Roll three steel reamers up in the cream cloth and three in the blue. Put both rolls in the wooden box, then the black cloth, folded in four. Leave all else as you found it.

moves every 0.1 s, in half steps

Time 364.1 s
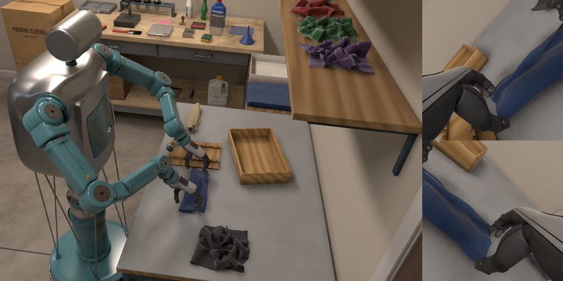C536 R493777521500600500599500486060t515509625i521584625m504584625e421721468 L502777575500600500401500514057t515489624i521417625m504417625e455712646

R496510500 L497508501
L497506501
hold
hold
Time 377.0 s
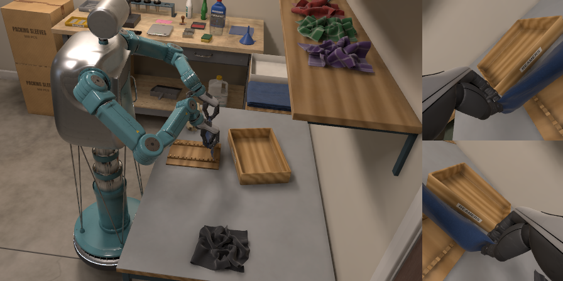C536 R516750585500600500600500498001t516534625i522551626m507551625e457711520 L517750639500600500400500502000t516462624i521448625m505448624e466701708

B505518507
hold
hold
B500500500
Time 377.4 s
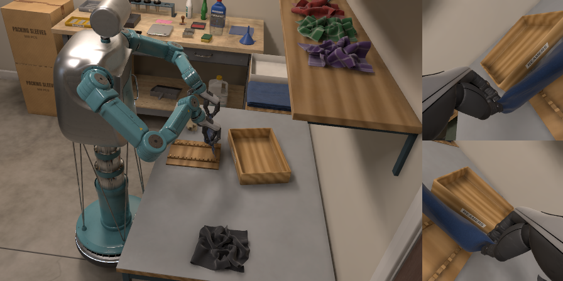C536 R517750590500600500600500499001t516534625i522551626m507551625e459711525 L518750644500600500400500501000t516462624i521448625m505448624e466701714

hold
L501500506
hold
hold
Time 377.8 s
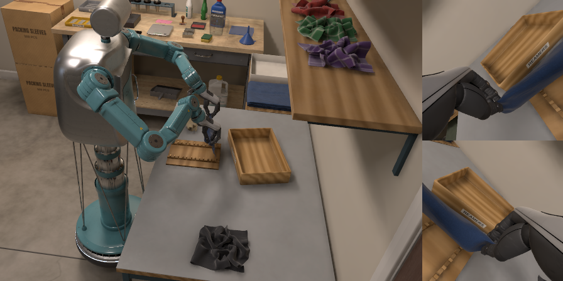C536 R517750590500600500600500499001t516534625i522551626m507551625e460711525 L518750645500600500400500500000t516462624i521448625m505448624e466701714

hold
hold
hold
hold
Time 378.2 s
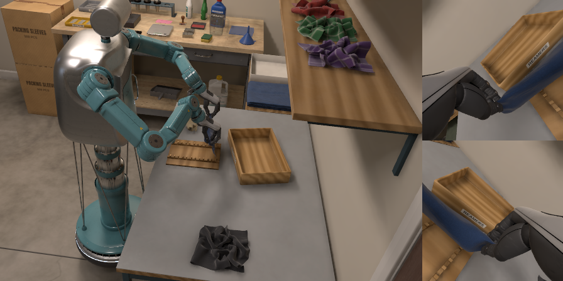C536 R517750591500600500600500499001t516534625i522551626m507551625e460711525 L518750645500600500400500500000t516462624i521448625m505448624e466701714

hold
hold
hold
hold
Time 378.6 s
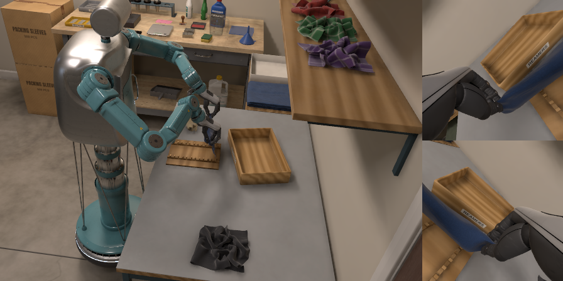C536 R517750591500600500600500499001t516534625i522551626m507551625e460711525 L518750645500600500400500500000t516462624i521448625m505448624e466701714

hold
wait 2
R500496500
Re504506500 L500496500e503504502
Re508512498 Le507510504
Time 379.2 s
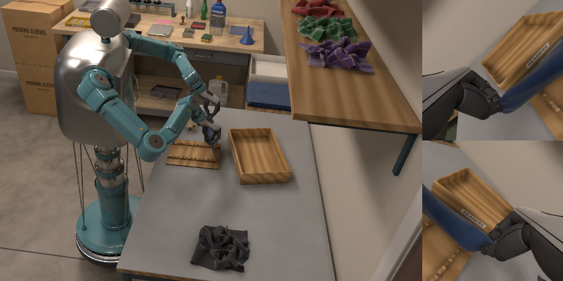C536 R517750591500600500600500499001t516534625i522551626m507551625e460711525 L518750645500600500400500501000t516462624i521448625m505448624e467701714

Re511516497 L499496502e509514505
R500494500e513518498 Le510516504
Re515522498 Le512520503
Re517524499 Le514522504
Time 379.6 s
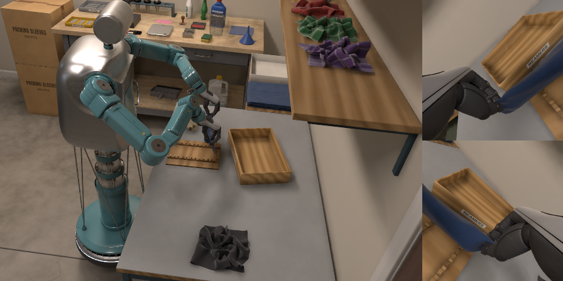C536 R517750591500600500600500499001t516534625i522551626m507551625e462716525 L518750645500600500400500500000t516462624i521448625m505448624e469705715

Re519526500 Le515524502
Re519526500 Le517524503
Re521526501 Le518524502
Re522526502 Le518524502
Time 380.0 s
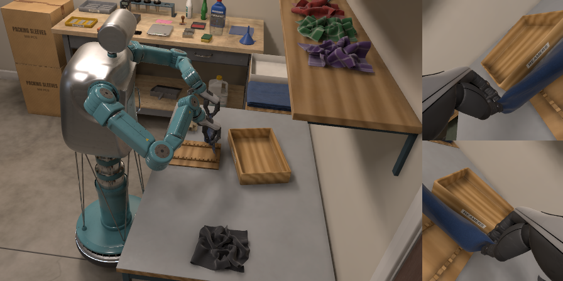C536 R517750591500600500600500499001t516534625i522551626m507551625e466722525 L518750645500600500400500500000t516462624i521448625m505448624e472710715

Re522528502 Le519526500
R498498499e522526502 L500498500e519526500
Re520522503 Le517522499
R500500500e517518503 Le514516500
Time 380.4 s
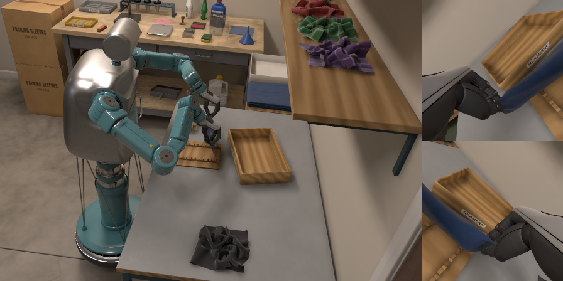C536 R517750591500600500600500499001t516534625i522551626m507551625e471727525 L518750645500600500400500500000t516462624i521448625m505448624e476716715

Re514514504 L498498499e510512499
L500502500e507510500
L500500500e504506500
hold
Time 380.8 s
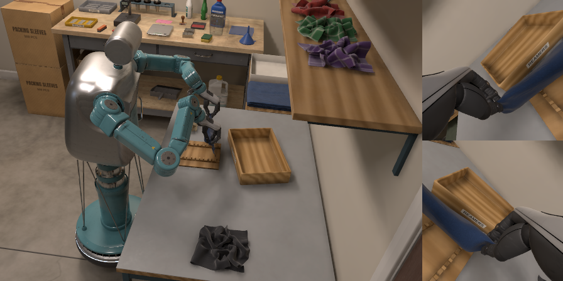C536 R517750591500600500600500499001t516534625i522551626m507551625e473730526 L518750645500600500400500500000t516462624i521448625m505448624e477718715

hold
hold
hold
hold
hold
